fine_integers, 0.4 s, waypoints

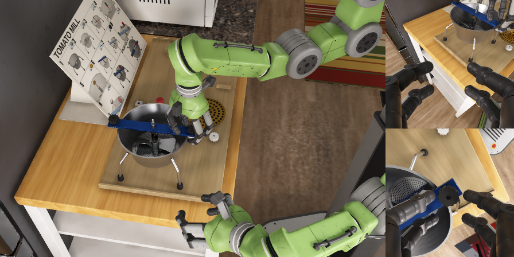R 504 -97 175, 0 0 -100, -63 78 0, 37, tips 19 -27 147, 18 26 146, -18 25 146, -18 -25 146. L 535 168 222, 38 -72 -58, -88 -47 0, 44, tips 18 30 146, 18 -30 146, -18 -30 146, -18 30 146. Base. Camera 629 595 1003, -12 -64 -76, -98 19 0
50405,-9706,17501,10440,-29619,50,3656,1870,-2656,14651,1842,2600,14639,-1842,2466,14601,-1842,-2453,14600,53507,16778,22169,20833,-12584,10849,4437,1842,3029,14620,1842,-3008,14647,-1842,-3008,14647,-1842,3005,14646,0,0,0

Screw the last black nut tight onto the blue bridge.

49714,-9122,17468,17471,-26088,52,2429,1871,-1858,14652,1842,1800,14639,-1842,1753,14614,-1842,-1751,14605,53497,16758,22152,20848,-12584,10834,4454,1842,3091,14593,1842,-3018,14697,-1842,-3018,14697,-1842,3015,14696,-8,1,1
